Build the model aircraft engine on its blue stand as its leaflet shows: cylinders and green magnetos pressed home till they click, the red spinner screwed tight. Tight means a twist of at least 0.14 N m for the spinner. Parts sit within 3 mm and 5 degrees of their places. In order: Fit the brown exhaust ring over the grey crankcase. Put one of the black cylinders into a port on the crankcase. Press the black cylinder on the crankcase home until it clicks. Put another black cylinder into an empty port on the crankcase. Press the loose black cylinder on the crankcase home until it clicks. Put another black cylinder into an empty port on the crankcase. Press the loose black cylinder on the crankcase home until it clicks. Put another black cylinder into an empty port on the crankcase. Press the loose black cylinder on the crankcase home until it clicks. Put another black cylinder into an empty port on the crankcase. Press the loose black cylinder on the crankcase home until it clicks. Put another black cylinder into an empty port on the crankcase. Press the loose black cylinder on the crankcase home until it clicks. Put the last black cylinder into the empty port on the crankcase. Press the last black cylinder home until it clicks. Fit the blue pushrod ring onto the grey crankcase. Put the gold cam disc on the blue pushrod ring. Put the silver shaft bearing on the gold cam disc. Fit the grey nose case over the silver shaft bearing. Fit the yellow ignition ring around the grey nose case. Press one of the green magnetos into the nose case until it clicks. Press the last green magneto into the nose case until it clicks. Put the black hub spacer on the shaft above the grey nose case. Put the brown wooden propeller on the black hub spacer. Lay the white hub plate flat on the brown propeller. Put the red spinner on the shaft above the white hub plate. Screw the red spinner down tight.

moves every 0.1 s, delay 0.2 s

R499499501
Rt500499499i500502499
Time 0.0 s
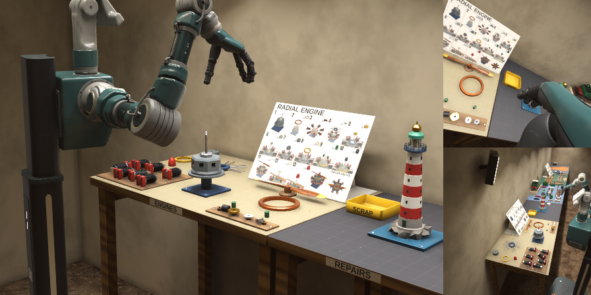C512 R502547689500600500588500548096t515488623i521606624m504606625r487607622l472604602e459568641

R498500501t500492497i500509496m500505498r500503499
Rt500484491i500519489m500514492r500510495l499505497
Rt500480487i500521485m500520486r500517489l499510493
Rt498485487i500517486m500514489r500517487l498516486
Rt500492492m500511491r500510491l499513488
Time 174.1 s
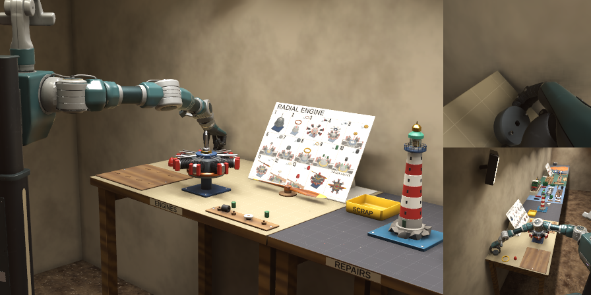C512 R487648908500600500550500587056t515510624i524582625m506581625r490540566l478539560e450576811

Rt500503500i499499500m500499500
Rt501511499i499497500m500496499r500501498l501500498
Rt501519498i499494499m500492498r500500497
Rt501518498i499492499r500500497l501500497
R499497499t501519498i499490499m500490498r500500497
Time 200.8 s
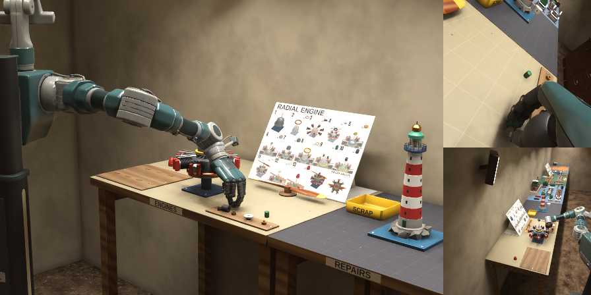C512 R509649741499600500571500430006t516535624i524557626m506556625r490541562l479540556e439569700

R496453508500493500500e492492494
R494447514500487501500t501508498i499495498m500496498r500501497l500501498e489493491
R492450521500480500500t501509497i499494498m500495498l500501498e489493491
R490457526500475500500t501511497e491494493
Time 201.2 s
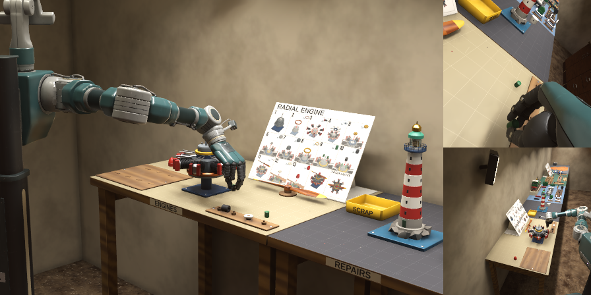C512 R508636742500600500573500431006t515535624i524556626m506555625r490541559l479540554e435566697

R489466528500472500500r499501499l500501499e493495496
R489473529500472500500e494498496
R489478529500472501500r500502499e497500498
R488481529500472501500e497501497
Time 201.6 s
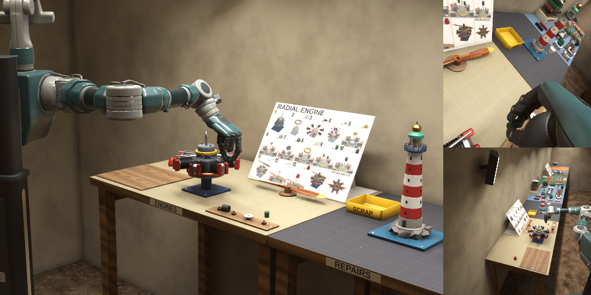C512 R504614752500600500593500462005t515535624i524556626m506555625r490542556l478541552e431563694

R488484529500472500500e498502498
R488485529501472500500e500502500
R488486529501472501500e503504502
R488488529500473501500e507505505
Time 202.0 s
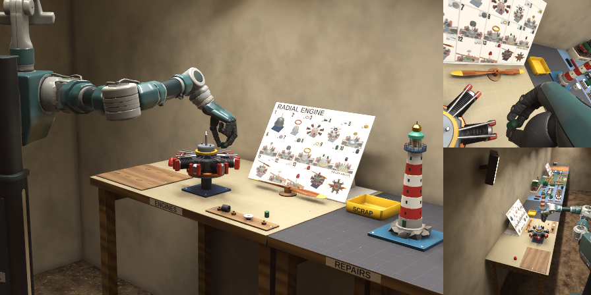C512 R499605764500600499600500503005t515535624i524556626m506555625r490543556l478542551e430563693

R485496530500476500500
R483505529500480500500
R485511522500488500500
R489513514
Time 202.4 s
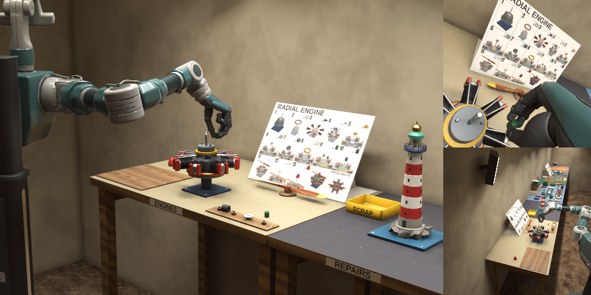C512 R494601777500600499591500541005t515535624i524556626m506555625r490543556l478542551e432565694

R493508506
R497503502
R499500500
hold
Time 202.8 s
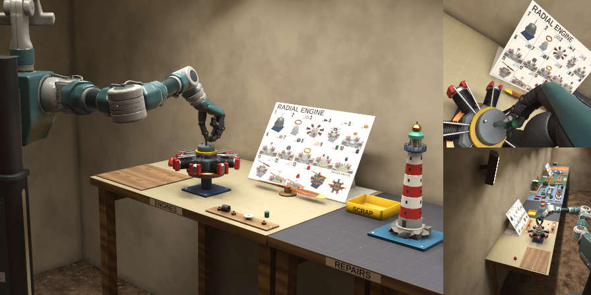C512 R489606783500600499586500550005t515535624i524556626m506555625r490543556l478542551e433565696

hold
R499500500501500499500
R499501500503500499500t500510497i498493497
R498501500503500499500
R498502500502500499500
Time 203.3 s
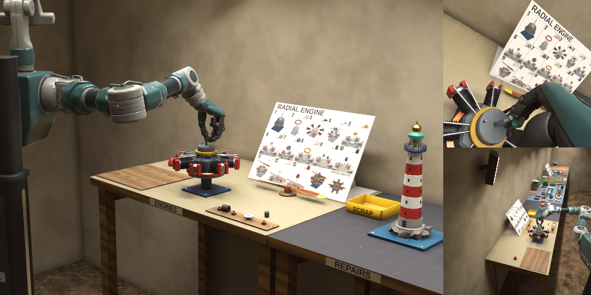C512 R489606783500600500586500550005t515535624i524556626m506555625r490543556l478542551e433565695

R499502501502500499500
R499502501501500499500
R499503500
R499504500
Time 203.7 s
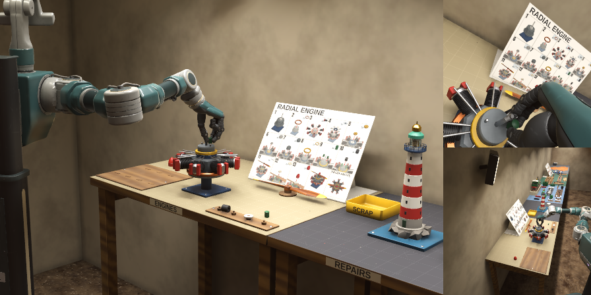C512 R489607783502600503586497550005t515535624i523556625m506555625r490543556l478542551e431566694

R499505501
R499505501e502504502
R499504501
R499504501
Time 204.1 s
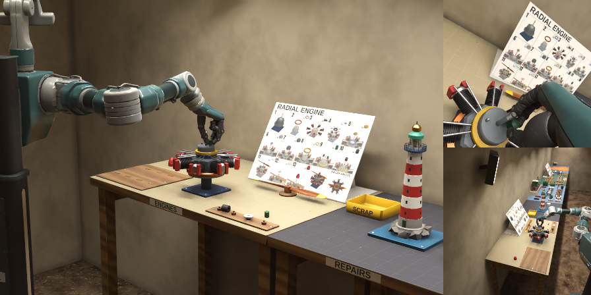C512 R489608783503600504586496550005t515535624i523556625m506555625r490543556l478542551e430566693

hold
R499500501
hold
hold
